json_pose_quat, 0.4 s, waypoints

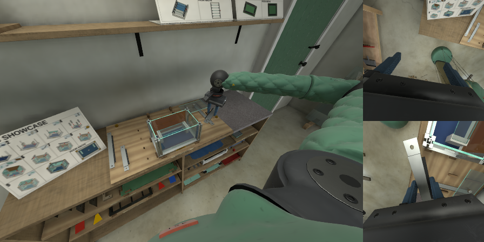R 555 -462 1072, 0 0 -100, 88 48 0, 32. L 496 600 1435, 0 0 -100, 0 -100 0, 110. Base. Head -27 43. Camera 130 -37 1541, 65 -33 -69, -45 -89 0
{"right": {"position": [0.555, -0.462, 1.072], "rotation": [0.001, -0.509, -0.861, 0.001], "gripper": 0.032}, "left": {"position": [0.496, 0.600, 1.435], "rotation": [0.000, 1.000, 0.000, -0.002], "gripper": 0.110}, "base": [0.000, 0.000, 0.000], "head": [-0.470, 0.756]}

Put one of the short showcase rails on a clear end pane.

{"right": {"position": [0.602, -0.398, 1.073], "rotation": [-0.002, -0.168, -0.986, -0.001], "gripper": 0.001}, "left": {"position": [0.496, 0.601, 1.434], "rotation": [0.001, 1.000, 0.000, -0.001]}, "head": [-0.467, 0.755]}
